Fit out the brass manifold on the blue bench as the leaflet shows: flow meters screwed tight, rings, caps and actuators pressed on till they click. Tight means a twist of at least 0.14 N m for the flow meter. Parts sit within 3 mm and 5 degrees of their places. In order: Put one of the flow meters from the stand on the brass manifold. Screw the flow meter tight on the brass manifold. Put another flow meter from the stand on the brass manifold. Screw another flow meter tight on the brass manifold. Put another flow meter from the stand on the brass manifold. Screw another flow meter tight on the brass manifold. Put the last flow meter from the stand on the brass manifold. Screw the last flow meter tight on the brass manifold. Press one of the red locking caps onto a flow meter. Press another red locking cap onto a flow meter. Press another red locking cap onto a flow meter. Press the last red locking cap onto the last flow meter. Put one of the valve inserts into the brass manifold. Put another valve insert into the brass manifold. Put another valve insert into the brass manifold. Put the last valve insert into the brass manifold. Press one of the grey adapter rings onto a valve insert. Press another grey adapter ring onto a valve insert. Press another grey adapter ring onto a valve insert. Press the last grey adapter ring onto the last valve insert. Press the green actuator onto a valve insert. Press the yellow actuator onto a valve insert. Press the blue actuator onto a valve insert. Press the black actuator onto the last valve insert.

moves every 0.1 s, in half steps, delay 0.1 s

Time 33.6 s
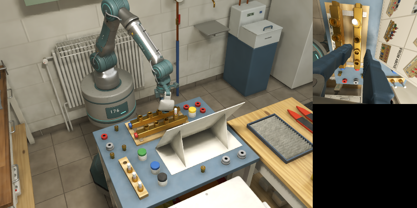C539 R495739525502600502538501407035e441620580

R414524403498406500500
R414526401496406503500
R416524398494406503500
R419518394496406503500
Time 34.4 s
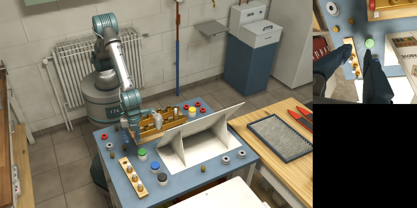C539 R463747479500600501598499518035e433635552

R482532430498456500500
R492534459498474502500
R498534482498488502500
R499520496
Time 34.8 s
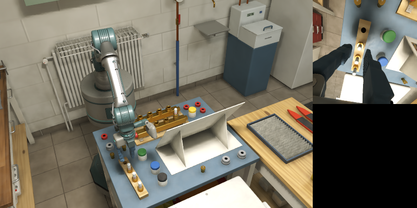C539 R459754465500600501589500545035e433644543

R500504500
hold
hold
R502522502
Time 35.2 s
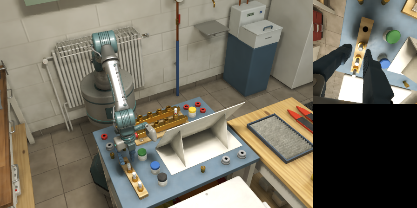C539 R459756465500600500589500546035e433644543

R505548503
R505564503
R502564502
R499556504
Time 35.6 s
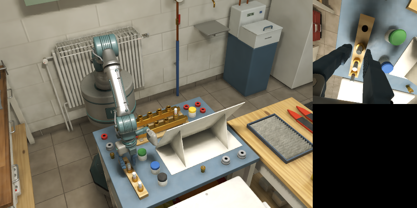C539 R460767465499600500589500546035e435650539

R499542504
R496522501
hold
R496498501
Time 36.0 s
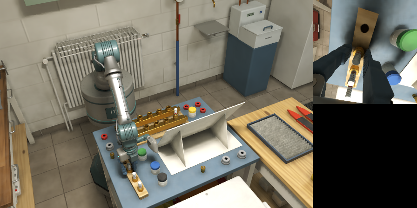C539 R460775465500600500589500546035e435653537

R498498502500500500480
hold
hold
hold
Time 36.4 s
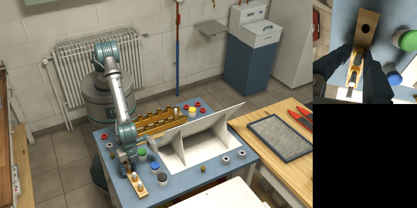C539 R459775464500600500589500546030e435653537

hold
hold
hold
hold
R500472502
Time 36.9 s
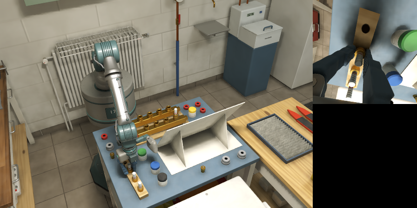C539 R459775464500600500589500546026e435653537

R501448504500496500500
R504440512500478498500
R507450521500460500500
R512456531500440500500
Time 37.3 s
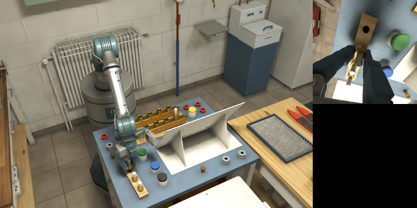C539 R460765466500600500580500559026e434647541

R518460540500426500500
R523462551500416500500
R527462563502412500500
R533460578502410502500
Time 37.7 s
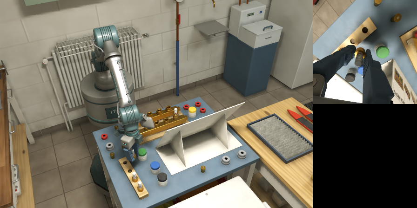C539 R464757477501600499532501595026e435638550

R541460593502408502500
R550462600502408502500
R554466602502408500500
R555472593502408500500
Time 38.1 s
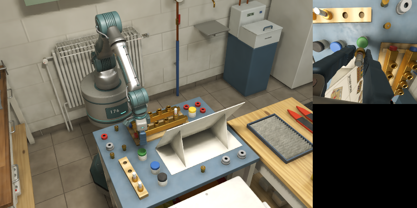C539 R474750498500600499464501593026e438627564

R554478586502408500500
R551486576502408500500
R546492572504408499500
R542496573504408499500
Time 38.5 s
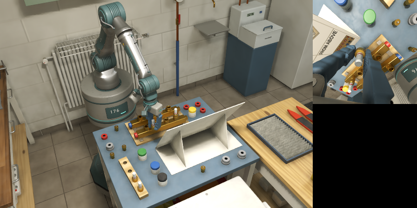C539 R485747515500600500412500548026e441623574

R542498573502408500500
R538504574500410498500
R536510570500414498500
R530514560500424500500
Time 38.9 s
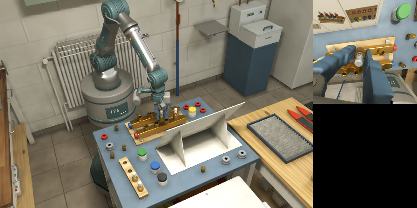C539 R494748530500600500402500482026e444621581

R525518549500436500500
R515524536502456498500
R507526523502474498500
R501516510500488500500
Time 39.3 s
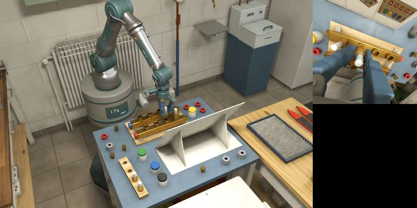C539 R498754538500600500414500449026e448622583

hold
hold
R496496501500500498500
hold
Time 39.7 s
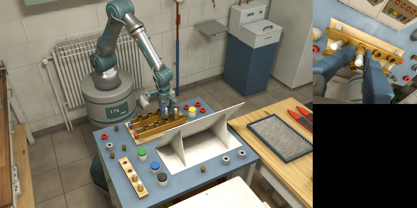C539 R498754539500600500415500447026e449622582

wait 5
R496498501
hold
hold
hold
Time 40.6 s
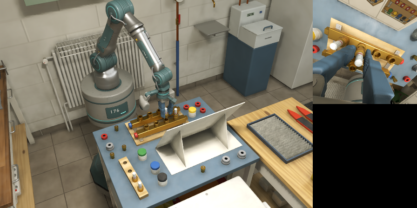C539 R498755539500600500415500447026e449622582

R498510500
R496522501
R496528501
R498522502
